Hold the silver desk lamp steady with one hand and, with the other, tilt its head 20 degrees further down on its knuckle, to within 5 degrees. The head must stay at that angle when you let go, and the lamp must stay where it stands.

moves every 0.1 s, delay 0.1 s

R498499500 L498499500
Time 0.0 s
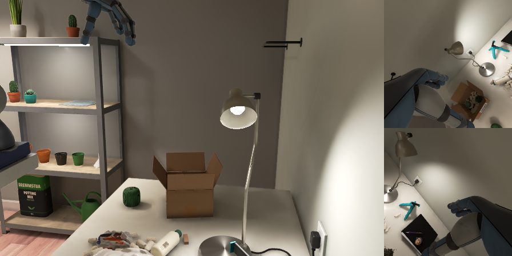C513 R456494420500600500599500489081t513490603i518589604m503590605r489590602e350441410 L427481528500600500401500511081t513510603i518411604m503411605r489410602e346441475

R498501500 L498501500
R499506500e500507500 L499506500e500507500
R499512500e500514500 L499512500e500514500
R499518500e500519500 L499518500e500519500
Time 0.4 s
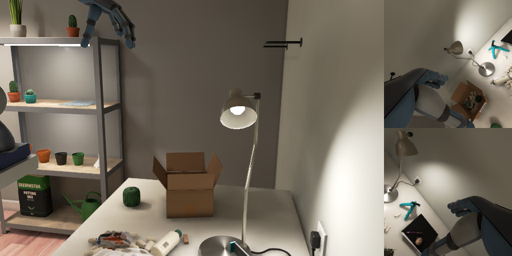C513 R456497420500600500599500489081t513490603i518589604m503590605r489590602e350444410 L427485528500600500401500511081t513510603i518411604m503411605r489410602e346444475

R498522500e500520500 L498523500e500520500
R498524500e500521500 L498524500e499521500
R499522500e500521500 L498522500e500521500
R499520500e500521500 L499520499e500521499
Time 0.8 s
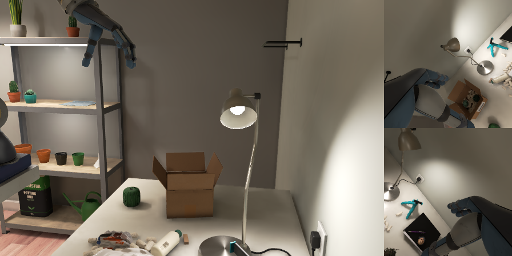C513 R457508420500600500599500489081t513490603i518589604m503590605r489590602e350453410 L427495529500600500401500511081t513510603i518411604m503411605r489410602e346453475

R498519500e500521500 L499519500e500521500
R498519500e499521500 L498519500e500521500
R498520500e500521500 L498521500e500521500
R499520499e500521500 L499520500e500521500
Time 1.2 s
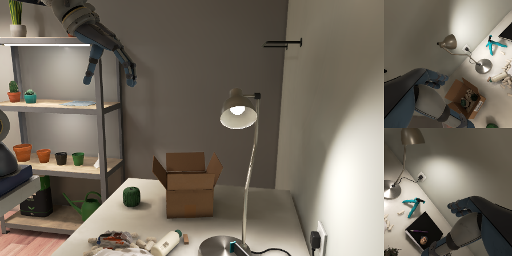C513 R456517420500600500599500489081t513490603i518589604m503590605r489590602e350463410 L427505529500600500401500511081t513510603i518411604m503411605r489410602e346462475

R499520500e500521500 L499519500e500521500
R499520500e500521500 L498520499e500521500
R498519500e500521500 L498520499e500521500
R498518500e499521500 L499518500e500521500
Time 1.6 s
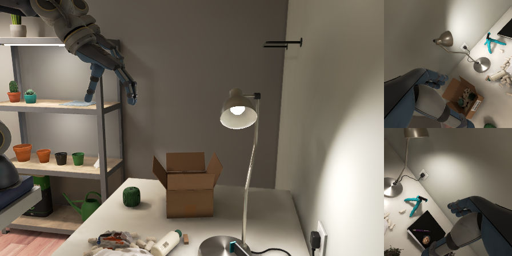C513 R456527420500600500599500489081t513490603i518589604m503590605r489590602e350472410 L427514528500600500401500511081t513510603i518411604m503411605r489410602e346472475

R499515500e499521500 L499515500e500521500
R499510499e500516500 L498510500e500516500
Re500507500 Le500507500
hold
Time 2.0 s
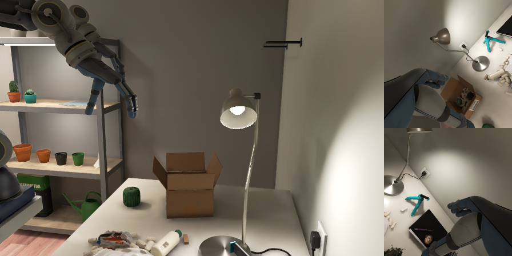C513 R456531420500600500599500489081t513490603i518589604m503590605r489590602e350479410 L427519528500600500401500511081t513510603i518411604m503411605r489410602e346478475

L499500500
hold
hold
R506506505503502499500t500505501i500495501m500494500r500494500 L505500499501503497500
R514513510506504498500t500512501i500488501m500488500r500488500 L513499497503506495500
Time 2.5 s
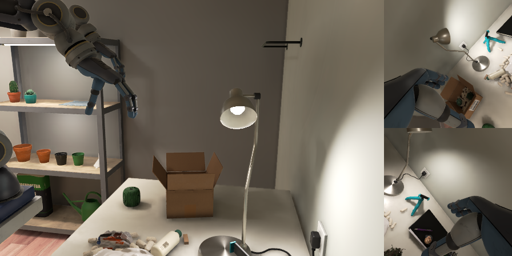C513 R456531420500600500599500489081t513490603i518589604m503590605r489590602e350479410 L427519528500600500401500511081t513510603i518411604m503411605r489410602e346478475

R522521514509506496500t500511501i500487501m500488500r500488500 L521499495505509492500
R528526517512508495500t500512500i500489500m500488500r500489500 L527498493506511490500
R530528518513508495500t500505500i500499500m500499500r500495500 L530499492506512489500
R531529518513507494500t501517500i500492500m500495500r500495500 L530499492506513489500
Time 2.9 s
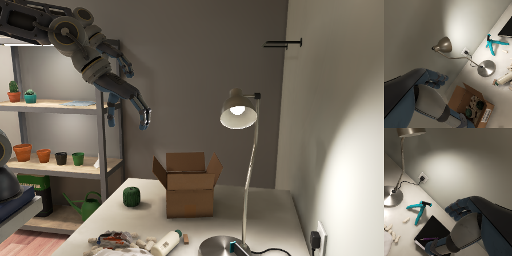C513 R468542427506599515597497478059t513503605i518574606m503575605r490576602e362481411 L438518526513599507404511527081t513510603i518411604m503411605r489410602e349478478

R531530518514506494500t500506500i500497500m500498500 L530499492507513489500
R530530518514505493500t501518498i500489499m500493499r500498500 L530499491507513488500
R529530518514505493500t499495500i500501500m500498500 L530499490506512488500
R529531518515505493500 L531500490506512489500
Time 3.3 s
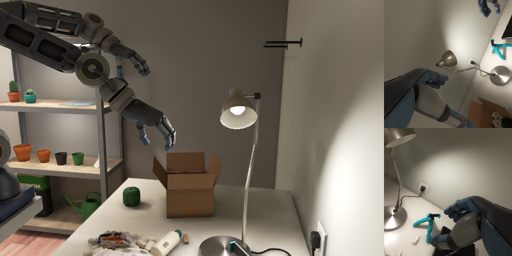C513 R481554435516593532595494469045t513514605i518569605m503573605r490573602e373484412 L451518523530595512413522545081t513510603i518411604m503411605r489410602e353478480

R530532517515505493500i500505500 L532500490506512489500
R530532517515504493500t500495500 L532501489506513488500
R529532518515503493500 L533502488507512488500
R529532517515503492500 L534502488507512488500
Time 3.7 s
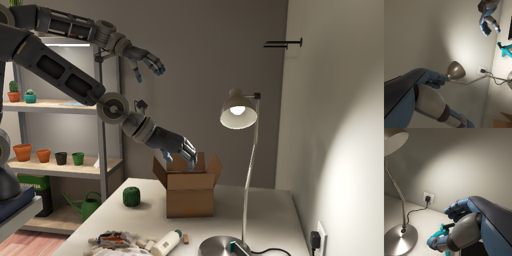C513 R495568443528582551592493461052t512508605i518572605m503572605r490572602e389492413 L467519518548587513428531562081t513510603i518411604m503411605r489410602e361479484

R529533517515503492500 L534502488507512488500
R529533518515503493500 L535503487507512488500
R528533518515503493500 L536503487507511488500
R528533518515503493500 L537504487508511488500
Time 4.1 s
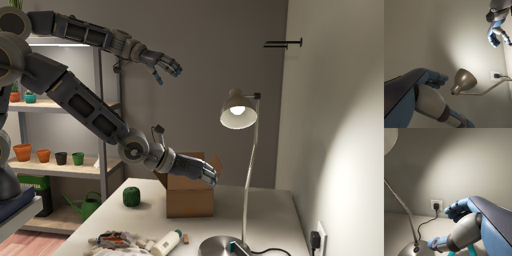C513 R511584453540562568589492455052t512507605i518572605m503572605r490572602e411510412 L485520512566574510449534579081t513510603i518411604m503411605r489410602e375483489

R528534519515503493500 L538505487508511488500
R527534520516504493500 L539506486508511487500
R527534520516504494500 L540507486508510487500
R526533520515503494500 L540508486508510488500
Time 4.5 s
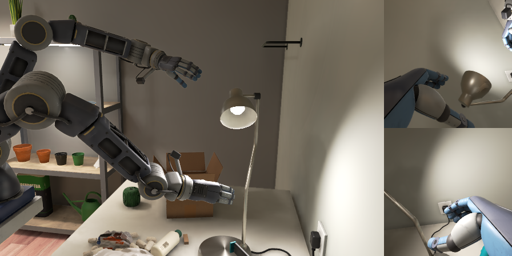C513 R524599462549540577585495448052t512507605i518572605m503572605r490572602e425533412 L504522505580559506470532590081t513510603i518411604m503411605r489410602e389489494

R522529518513503494500 L536507487507508489500
R518523515511502496500 L530506490506506491500
R513517511508502497500 L523504492505505493500
R509512507506502498500 L516503495503503495500
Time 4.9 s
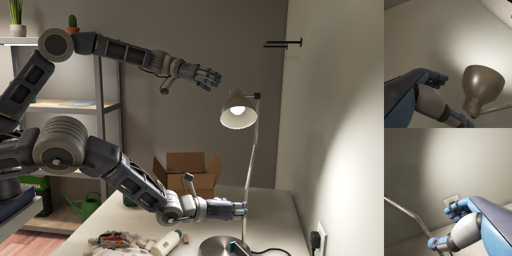C513 R534610469554523581584498445052t512507605i518572605m503572605r490572602e430551415 L518525500588547502484526595081t513510603i518411604m503411605r489410602e399496497

R504505504 L507501497501502497500
hold
hold
hold
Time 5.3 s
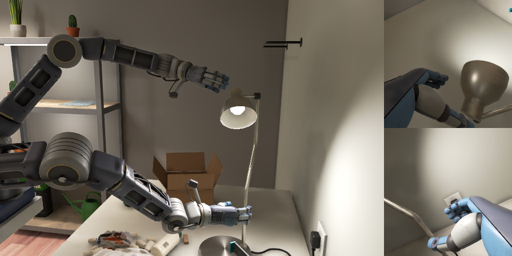C513 R536613471556518581583500444052t512507605i518572605m503572605r490572602e431558417 L523526499590543500488524596081t513510603i518411604m503411605r489410602e403499498

R499499500
hold
hold
L498498500
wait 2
L498499500
hold
R500499502t500504500i500495500m500495500r500495500 L500500499
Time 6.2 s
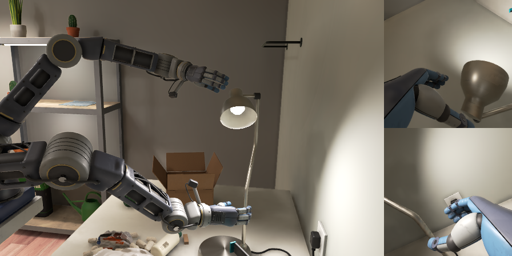C513 R536613471556518581583500444052t512507605i518572605m503572605r490572602e431558417 L522526499590543500488524596081t513510603i518411604m503411605r489410602e403499499

R502500505 L504502499
R505501509i500495500m500495500r500495500 L509504499
R508501512t500504500i500495500m500495500r500495500 L514505499
R509501514t500504500i500495500m500495500r500495500 L516506499
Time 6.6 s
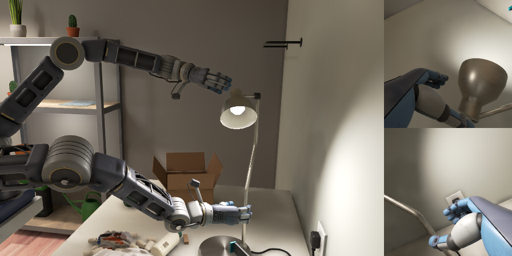C513 R539614475556518581583500444043t513511605i518566605m503566605r490567602e431562420 L527528499590543500488524596081t513510603i518411604m503411605r489410602e406502499

R509502515t500504500i500495500m500495500r500495500 L516507499
R509502514t500504500i500495500m500495500r500495500 L515507500
R508501512t500504500i500495500m500495500r500495500 L512506500
R505500509t500505500i500495500m500495500r500495500 L509504500
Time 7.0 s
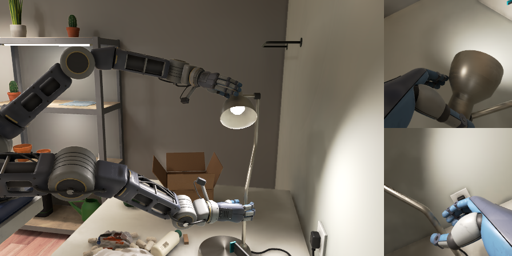C513 R543615480555518581583500444033t513515605i518561605m503561605r490561602e431569426 L533531499590543500488524596081t513510603i518411604m503411605r489410602e412507500

R503500506t500505500i500495500m500495500r500495500 L507502500
R501500504t500505500i500495500m500495500r500495500 L504500499
Rt500505500i500495500m500495500r500495500 L500499499
Rt500506500i500495500m500495500r500495500
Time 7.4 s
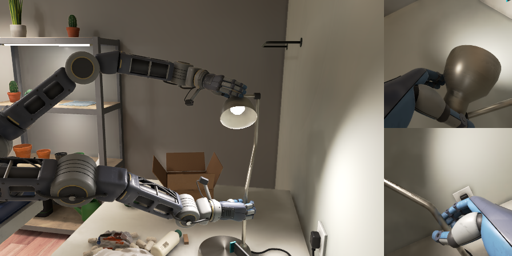C513 R545616483555518581583500444022t513520605i518555605m503555605r490555602e430575429 L536532499590543500488524596081t513510603i518411604m503411605r489410602e415511500

Rt500506500i500495500m500495500r500495500
Rt500506500i500495500m500495500r500495500
Rt500506500i500495500m500495500r500494500
Rt500506500i500494500m500494500r500494500
